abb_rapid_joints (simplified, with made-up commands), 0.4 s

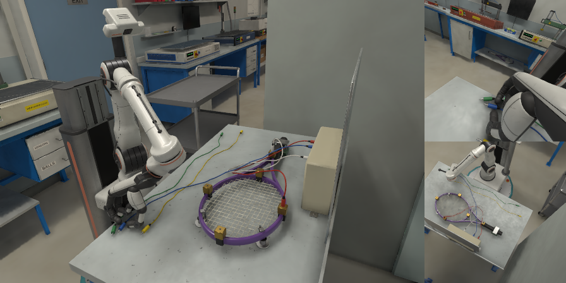R joints 28 -3 123 -65 106 130, 282 -294 1, 2 -31 -95, -100 -7 0, 9, tips 24 45 155, 25 88 156, 9 62 105, -14 57 94, -30 56 84. Torso joints 288. Base. Camera 869 -755 619, -43 79 -44, 89 46 -5
MoveAbsJ [28.1,-3.2,123.1,-65.2,105.7,130.1], v10, fine, tool0;
g_MoveTo 9.0;
Set_thumb [23.9,44.8,154.9];
Set_index [24.8,88.5,156.3];
Set_middle [9.0,61.6,104.9];
Set_ring [-13.9,57.1,93.8];
Set_little [-30.0,55.6,84.4];
Set_torso [288.4];
Set_base [0.0,0.0,0.0];

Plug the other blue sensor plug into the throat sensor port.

MoveAbsJ [27.7,-2.3,122.8,-64.7,105.1,131.0], v20, fine, tool0;
g_MoveTo 1.7;
Set_thumb [23.9,49.8,154.9];
Set_index [24.8,83.5,157.3];
Set_middle [9.0,61.8,105.3];
Set_ring [-14.0,57.3,94.0];
Set_little [-30.0,55.8,84.0];
Set_base [0.2,0.0,0.0];
